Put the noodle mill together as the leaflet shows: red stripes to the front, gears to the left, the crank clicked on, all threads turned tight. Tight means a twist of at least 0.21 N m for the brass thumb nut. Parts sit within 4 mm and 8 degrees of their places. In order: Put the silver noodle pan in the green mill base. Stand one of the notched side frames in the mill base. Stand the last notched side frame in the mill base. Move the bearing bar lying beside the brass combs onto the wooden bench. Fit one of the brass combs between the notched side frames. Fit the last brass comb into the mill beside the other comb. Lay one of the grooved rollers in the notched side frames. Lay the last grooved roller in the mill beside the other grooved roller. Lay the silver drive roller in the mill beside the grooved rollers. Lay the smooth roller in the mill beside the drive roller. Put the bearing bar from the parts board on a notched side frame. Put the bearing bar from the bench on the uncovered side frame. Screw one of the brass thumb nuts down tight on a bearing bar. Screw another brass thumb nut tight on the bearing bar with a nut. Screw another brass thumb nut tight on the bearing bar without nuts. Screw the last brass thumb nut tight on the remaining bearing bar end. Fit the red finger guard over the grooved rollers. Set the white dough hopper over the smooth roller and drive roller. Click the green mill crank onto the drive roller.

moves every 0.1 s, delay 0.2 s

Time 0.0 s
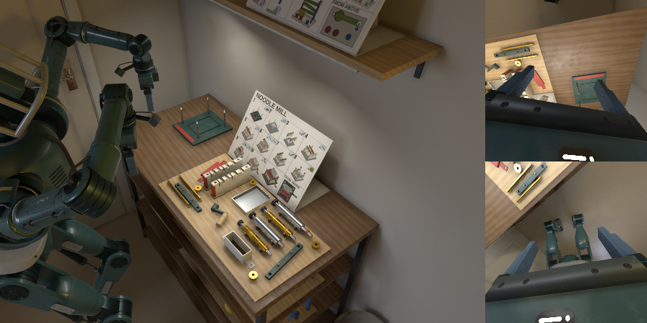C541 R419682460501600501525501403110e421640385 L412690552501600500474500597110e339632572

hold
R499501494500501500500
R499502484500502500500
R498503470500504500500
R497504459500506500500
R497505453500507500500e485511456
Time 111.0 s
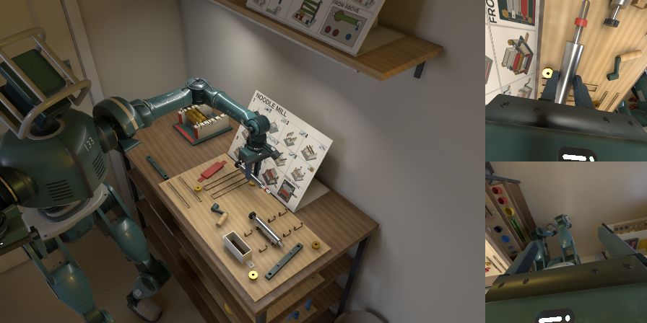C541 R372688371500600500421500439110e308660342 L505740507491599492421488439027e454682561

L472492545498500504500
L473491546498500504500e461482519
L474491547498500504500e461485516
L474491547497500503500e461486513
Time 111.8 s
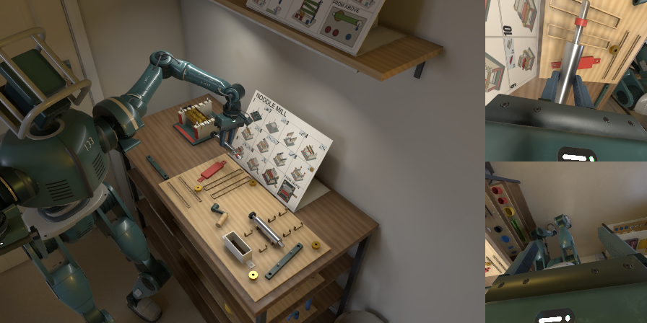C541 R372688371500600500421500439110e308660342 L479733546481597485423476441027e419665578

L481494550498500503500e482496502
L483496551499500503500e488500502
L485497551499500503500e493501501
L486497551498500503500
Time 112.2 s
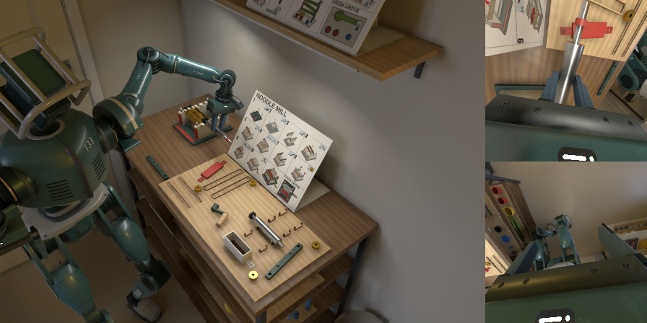C541 R372688371500600500421500439110e308660342 L469731568477595481424470442027e409662580

L487496551498500503500
L487497551499500503500
L486497551499500503500
L487501549499500503500
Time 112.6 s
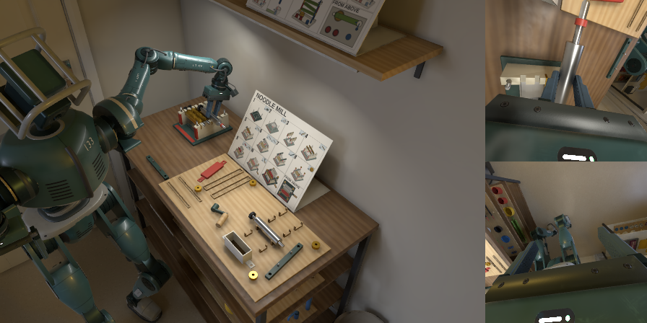C541 R372688371500600500421500439110e308660342 L462730590473594478426465443027e407663580

L488509546499500503500
L492515534499500503500
L497518516
L500515503
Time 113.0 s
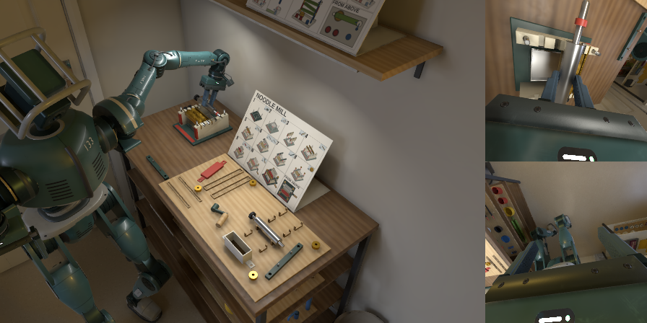C541 R372688371501600500421500439110e308660342 L456732612469592475428460444027e415667580

L500506499
hold
hold
hold
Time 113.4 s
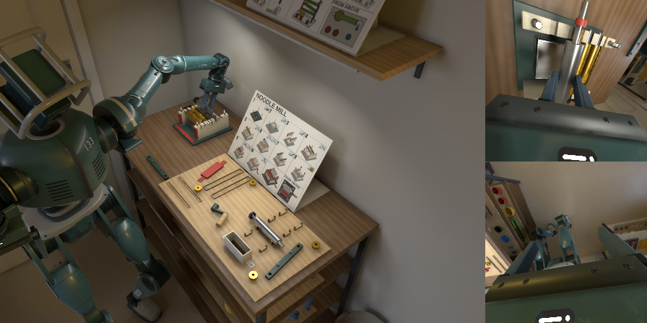C541 R372688371500600500421500439110e308660342 L455738616468591474428459444027e419671579

L501500500
L500502500500501500500
L500504499
L500504499
L500504500
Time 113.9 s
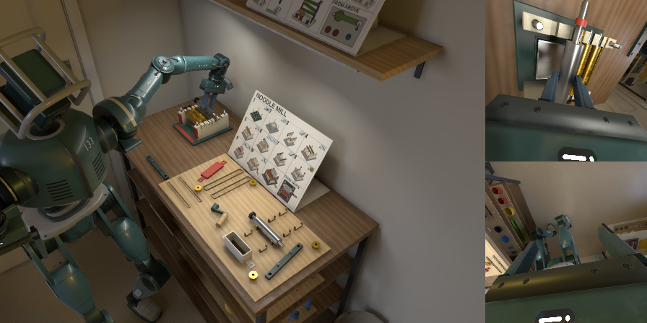C541 R372688371500600500421500439110e308660342 L455739616468591475428459444027e419672579

L500504500
L500504500
L500504500
L500504500
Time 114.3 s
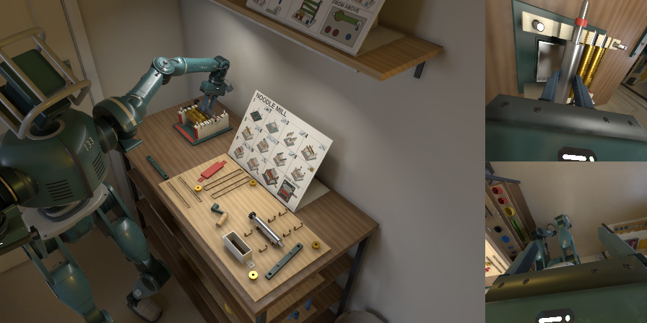C541 R372688371500600500421500439110e308660342 L455741616468591475428459444027e420673579

L500504500
L501504500
hold
hold
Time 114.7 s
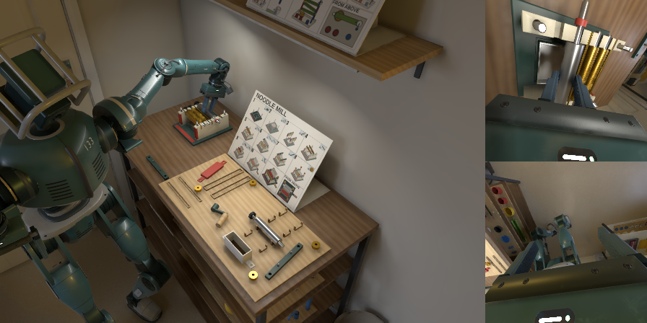C541 R372688371500600500421500439110e308660342 L455744616467591475428459444027e420674579

hold
L500500500500501500510
L500500500500501500505
hold
hold
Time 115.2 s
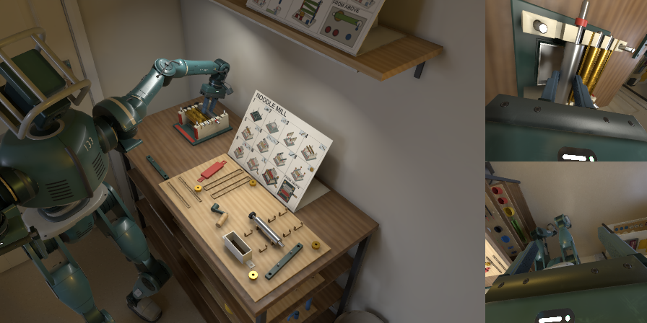C541 R372688371500600500421500439110e308660342 L455744616468591475428459445031e421674579

L501498500
L503493502
L503485502
L502478501
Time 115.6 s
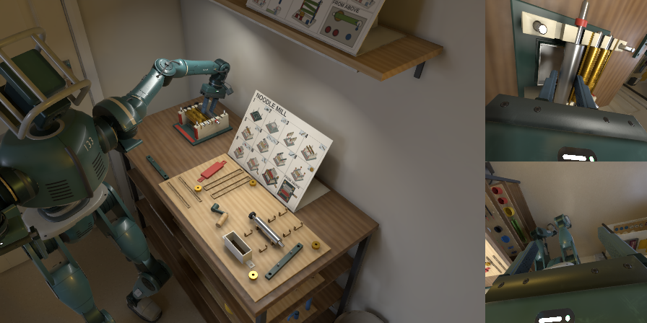C541 R372688371500600500421500439110e308660342 L455744616467591475427459445032e421674579

L502475492501499499500e487488503
L505476477
L508483463501500498500
L511495454502500498500
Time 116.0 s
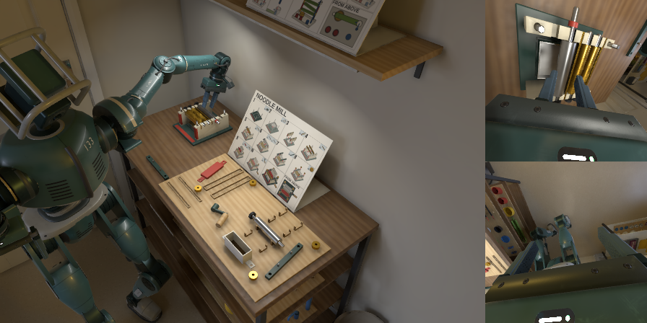C541 R372688371500600500421500439110e308660342 L456735615468591475427460444032e419671579

L512503450502500497500
L513506449501500497500
L513506448501499497500e493499501
L513506448501499497500e497502501
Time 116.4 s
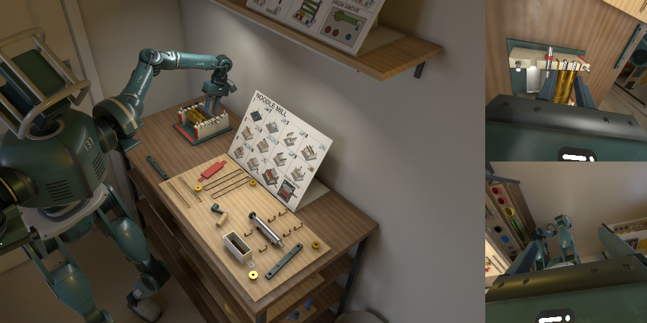C541 R372688371500600500421500439110e308660342 L462732593472594479426465443032e409663580

L513505448502500497500
L513505449502500497500
L514505449501500497500
L514506449501500497500
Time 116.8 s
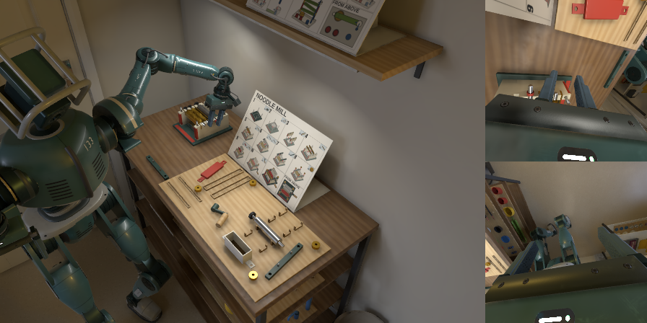C541 R372688371500600500421500439110e308660342 L467734574475595482425469442032e408663580

L516506450501500497500
L518505450502500497500e526509496
L518505450502500497500e528512495
L518505451501500497500e531512492
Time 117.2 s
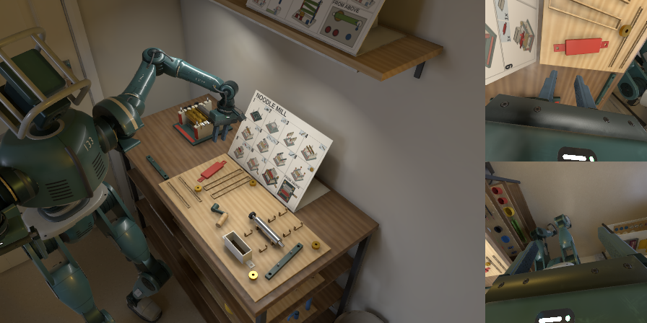C541 R372688371500600500421500439110e308660342 L474737551480597485423474441032e416664579

L519505451502499497500e535513489
L519505451502500497500e537516486
L519505451502500496500
L519505451502500496500
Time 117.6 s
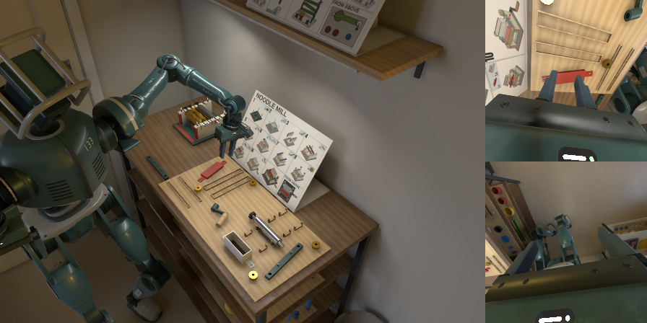C541 R372688371500600500421500439110e308660342 L483739529484598488423480440032e430669576

L520505452502500497500
L522504452502500497500
L523504452502500497500
L523503453502500497500
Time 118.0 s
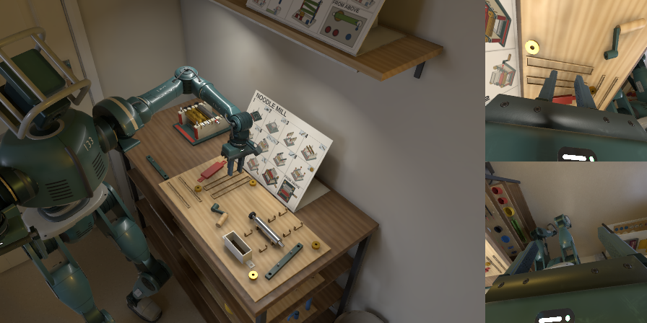C541 R372688371500600500421500439110e308660342 L492741508488599492422486440032e447678566

L524503454502500496500
L525503454502500496500
L525503453502500496500e526512454
L525503453502500497500e522508453
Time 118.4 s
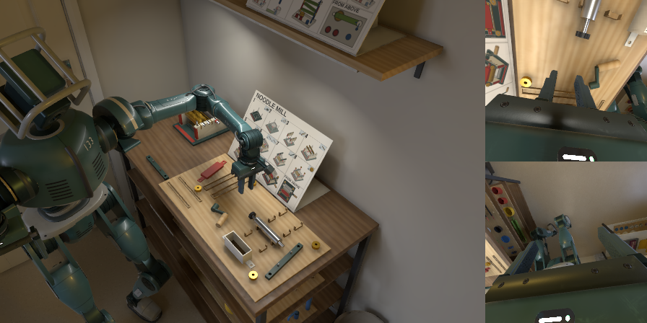C541 R372688371500600500421500439110e308660342 L502743487493600495421491439032e462687550

L525504454502500497500e519505451
L525505454502500496500e515506449
L520507463502500496500e510505457
L511513479
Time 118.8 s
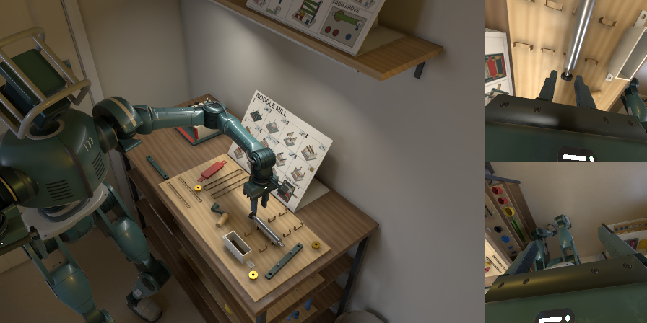C541 R372688371500600500421500439110e308660342 L514744466497600499421497439032e473691529

L505513492
hold
hold
hold
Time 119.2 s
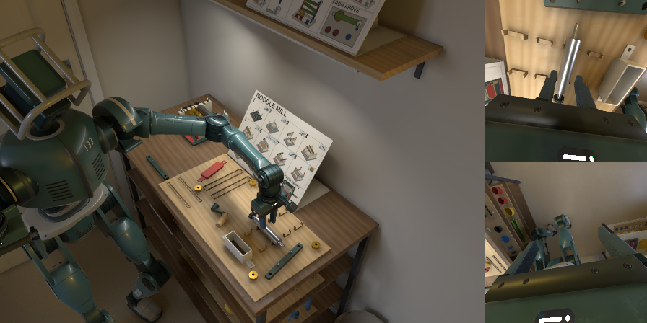C541 R372688371500600500421500439110e308660342 L520748455500600501421500439032e476694516

L500501501500500500510
hold
L500500500
hold
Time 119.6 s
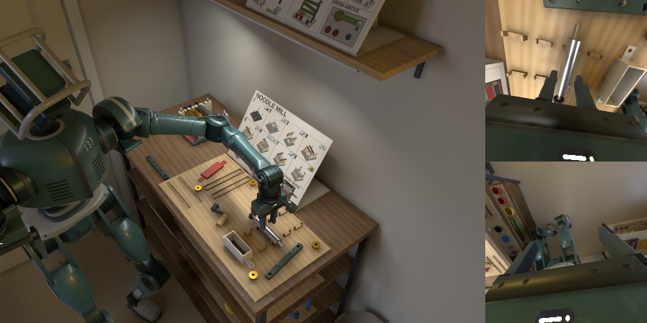C541 R372688371500600500421500439110e308660342 L520749455500600501421501439035e476694516

L500502500
L500508500499500500500
L500513500
L501516501
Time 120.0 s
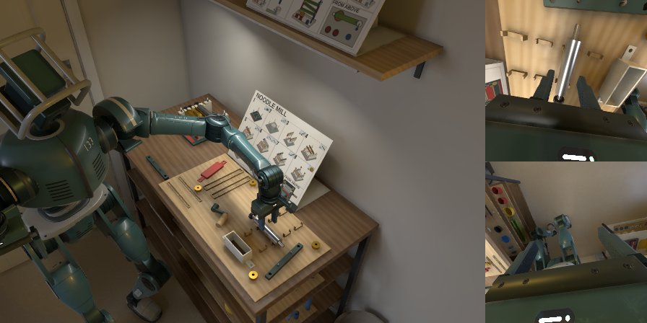C541 R372688371500600500421500439110e308660342 L520749455500600500421500439042e476694516

L500514500
L500509500
L500504500
hold
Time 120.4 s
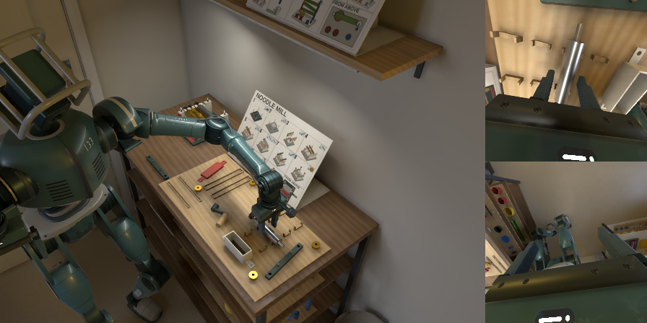C541 R372688371500600500421500439110e308660342 L520755455500600500421500439042e475696516

hold
hold
L500500500500500500460
L500500500500500500460
L500500500500500500462
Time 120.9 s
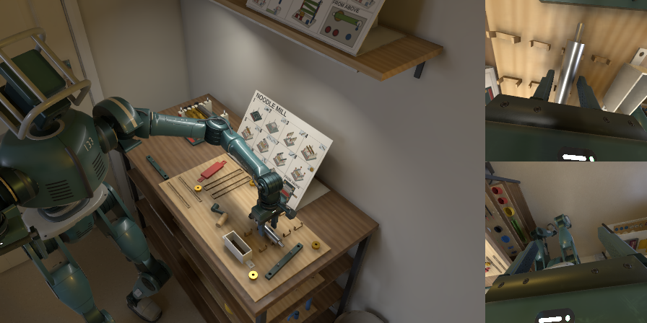C541 R372688371500600500421500439110e308660342 L520756455500600500421500439042e475697516

hold
hold
hold
L500499500
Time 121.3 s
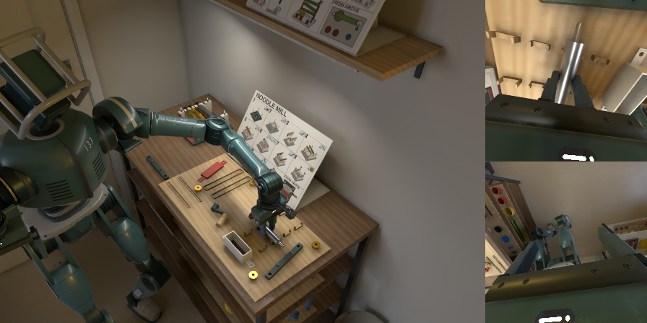C541 R372688371500600500421500439110e308660342 L520756455500600500421500439027e475697516

L500496500
L500490500
L500481500
L497476506500502500500
L492476517500507500500
L487482528500511500500
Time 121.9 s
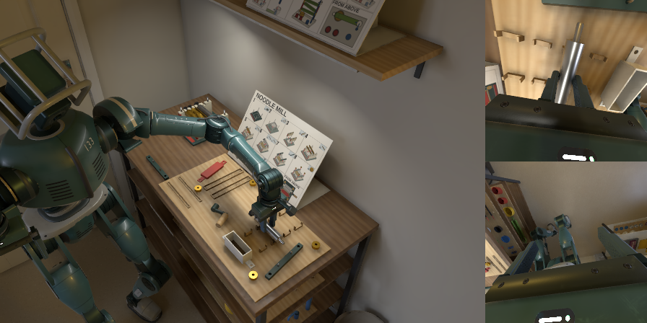C541 R372688371500600500421500439110e308660342 L519751456500600500421500439027e475695517

L483489534500514500500
L482494538500516500500
L481496539500516500500
L481496539500516501500
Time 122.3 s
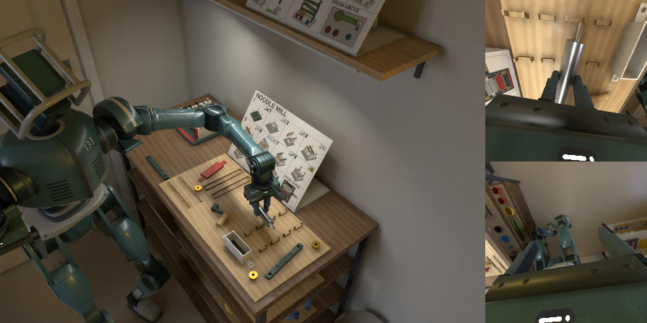C541 R372688371500600500421500439110e308660342 L513745468501600500411501454027e473692529

L481496539501516501500
L481496539501515500500
L482496538500515500500
L484496533500514501500
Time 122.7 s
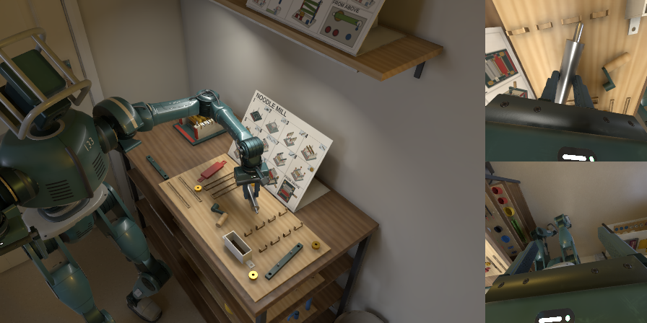C541 R372688371500600500421500439110e308660342 L505744486500600500403500478027e465688547

L489497524500510501500
L494498513500505500500
L497499505
hold
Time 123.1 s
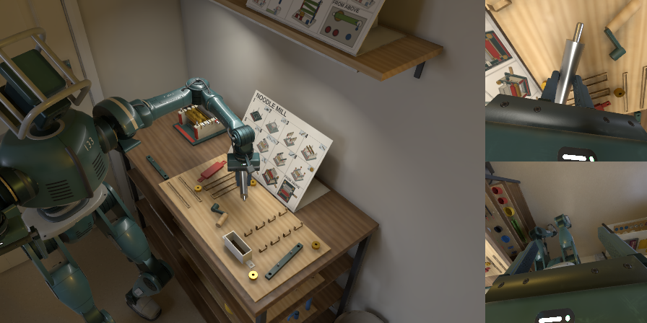C541 R372688371500600500421500439110e308660342 L499743498500600500400500495027e455683559

hold
hold
B497501505
B488505519
B476509536
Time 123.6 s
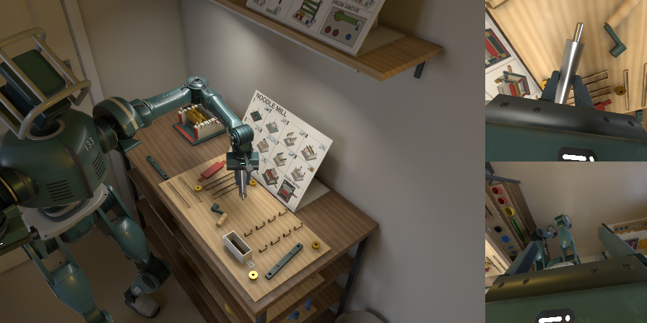C541 R372688371500600500421500439110e308660342 L498743499500600500400500496027e454682560

L499498503500500500500 B467513550
B462514558
L500498500 B462514557
B468512548
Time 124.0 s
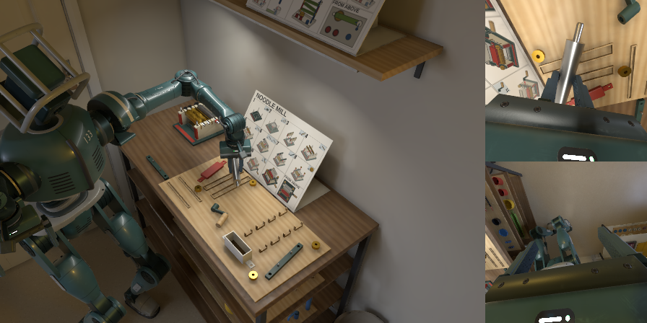C541 R377688381500600500427500431110e315660346 L489743521500600500401500486027e440682578

B478508533
B490503515
hold
hold
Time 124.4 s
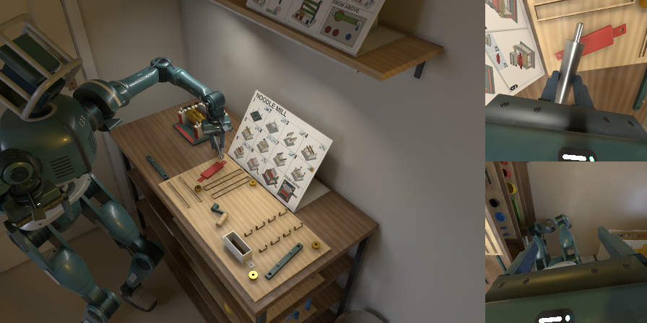C541 R380688399500600500439500421110e325660354 L470743554500600500404500471027e412682602

hold
hold
hold
hold
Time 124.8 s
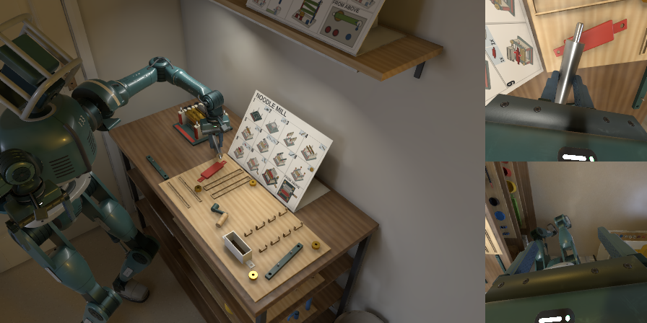C541 R381688398500600500439500421110e325660354 L471743553500600500404500471027e413682601

L498493510500498502500
L497487522499497503500
L496481534498495505500
L494479543498493507500
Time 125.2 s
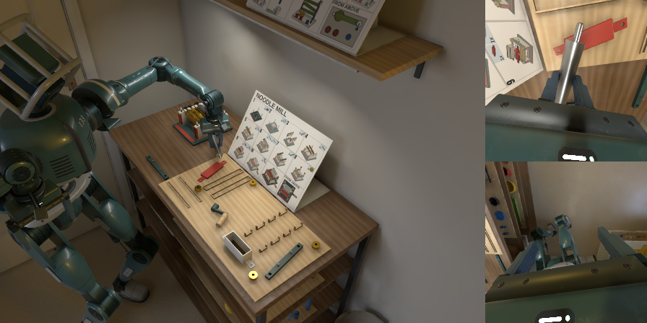C541 R381688398500600500439500421110e325660354 L470742555499600500405499470027e412682602

L493481549498493507500
L493485550497493507500
L493488551496492508500
L493489551496492509500
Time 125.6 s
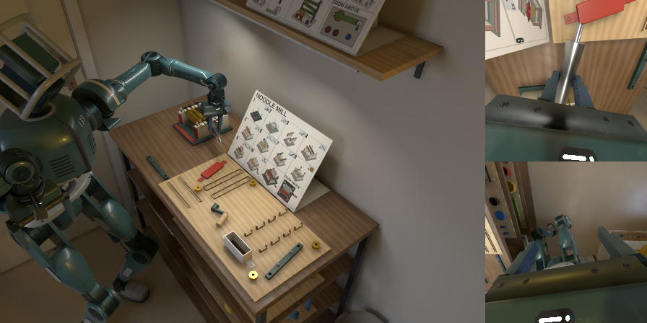C541 R380688398500600500439500421110e325660354 L468735573490599496408489462027e404678606

L493489551496492508500
L494489551496492507500
L494489551497492508500
L494493549497492508500
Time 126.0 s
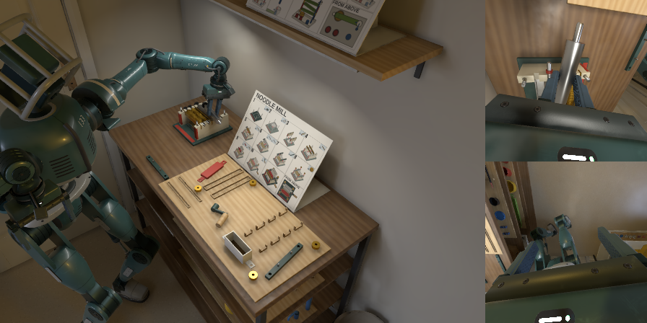C541 R380688398500600500439500421110e325660354 L464730595479597486416475452027e401676607

L495507541497494506500
L495521531498495505500
L497525517
L499521505
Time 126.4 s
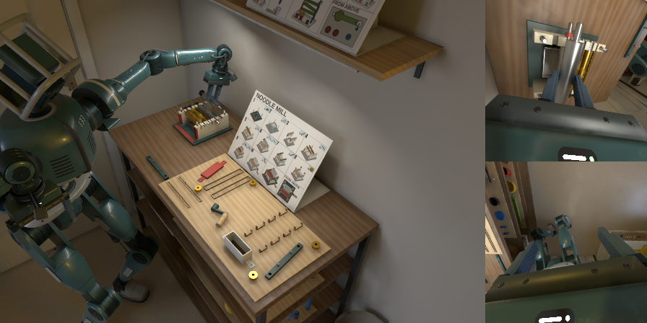C541 R380688398500600500439500421110e325660354 L461729616471593477425463445027e406678605

L500511500
hold
hold
hold
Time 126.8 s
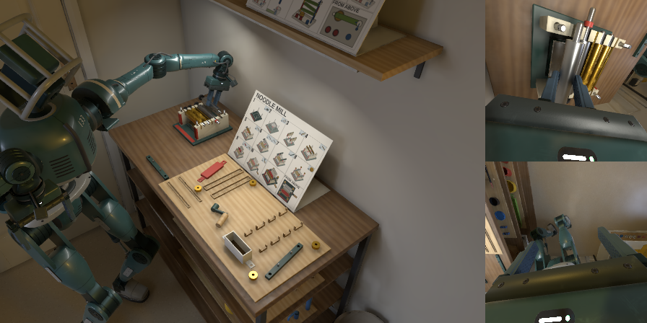C541 R380688398500600500439500421110e325660354 L460738621469592476427461444027e408680604

hold
L500498499500500501500
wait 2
L500498499
hold
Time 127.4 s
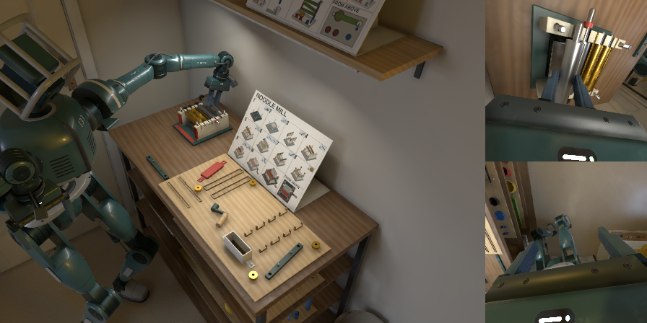C541 R380688398500600500439500421110e325660354 L460738621469592476427461444027e409680604

hold
L500499500
L500501500
L499503500499500500500
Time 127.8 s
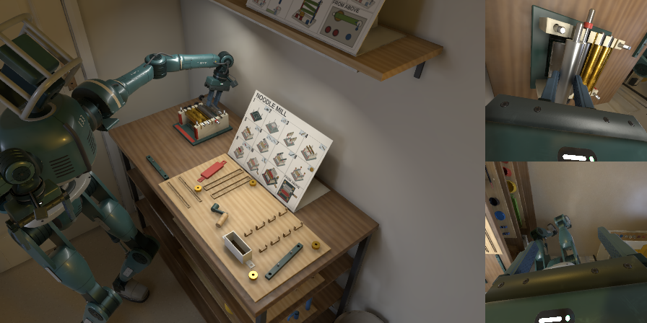C541 R380688398500600500439500421110e325660354 L460738620469592476427461444027e409680604

L499504499
L500505499
L500504500
L500504500
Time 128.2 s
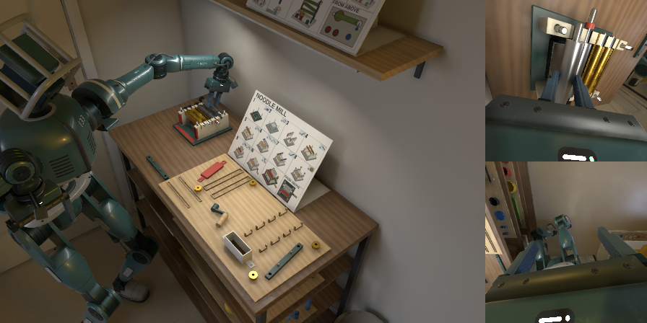C541 R380688398500600500439500421110e325660354 L460740620469592476427460444027e409681604

L500504500
L500504500
L499502500
L499500500
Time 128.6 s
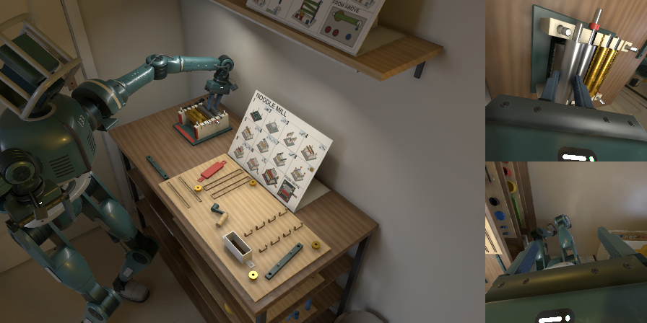C541 R380688398500600500439500421110e325660354 L460742620469592476427460444027e409681604

hold
hold
L500498500500501500510
L500499500500501500505
hold
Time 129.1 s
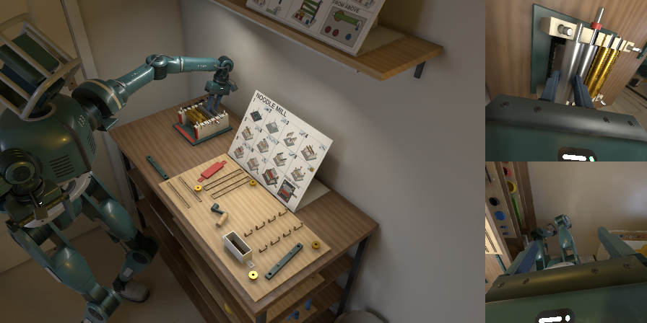C541 R380688398500600500439500421110e325660354 L460743620469592476427461444027e409681604

L501498500
L503492502
L503485502
L501480500
